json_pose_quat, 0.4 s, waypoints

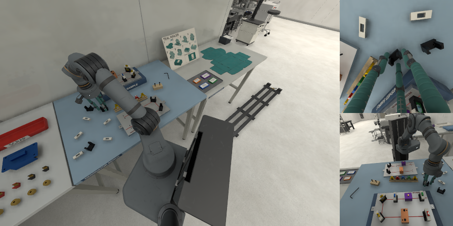R 600 -182 32, 0 0 -100, 70 72 0, 44. Base. Camera -32 101 663, 22 -54 -81, -92 -38 0
{"arm": {"position": [0.600, -0.182, 0.032], "rotation": [0.003, 0.376, 0.927, 0.000], "gripper": 0.044}, "base": [0.000, 0.000, 0.000]}

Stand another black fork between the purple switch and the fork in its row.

{"arm": {"position": [0.601, -0.182, 0.017]}}
